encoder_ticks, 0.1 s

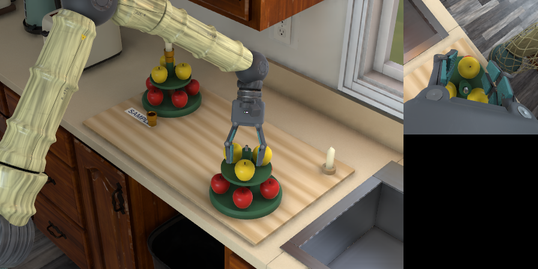R joints 138 -3 -25 93 -4 -73 138, 669 -463 1079, -50 -22 -84, -39 92 -1, 64. Torso joints 636. Camera -479 -1105 2112, 67 45 -59, 55 -84 -2
3619,2016,1766,3104,1998,1218,3616,64,636

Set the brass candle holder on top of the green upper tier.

3635,2009,1779,3075,2008,1193,3613,64,636
